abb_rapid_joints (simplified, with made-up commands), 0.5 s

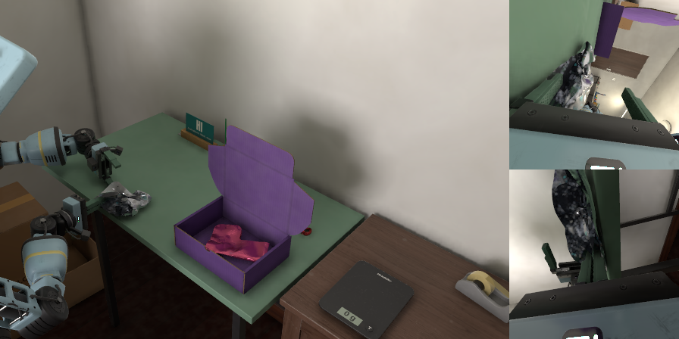R joints 62 -6 -82 82 -50 -55 -8, 489 210 19, 88 47 -9, -8 -6 -100, 2. L joints 55 43 -23 80 -55 69 7, 557 245 67, 22 -96 -19, 3 -19 98, 109. Torso joints 375. Base. Camera 279 -1079 1000, 42 71 -56, 87 -48 5
T_ROB_R: MoveAbsJ [61.9,-5.6,-82.2,82.3,-50.3,-54.8,-7.6], v10, fine, tool0;
T_ROB_R: g_MoveTo 1.9;
T_ROB_L: MoveAbsJ [55.3,43.3,-23.1,80.0,-55.0,68.6,6.7], v10, fine, tool0;
T_ROB_L: g_MoveTo 109.2;
Set_torso [374.9];
Set_base [0.0,0.0,0.0];

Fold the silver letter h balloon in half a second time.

T_ROB_R: MoveAbsJ [61.5,-5.7,-82.3,80.9,-51.4,-54.0,-6.0], v20, fine, tool0;
T_ROB_R: g_MoveTo 4.4;
T_ROB_L: MoveAbsJ [55.4,43.3,-23.3,79.8,-55.3,68.7,6.7], v10, fine, tool0;
T_ROB_L: g_MoveTo 109.8;
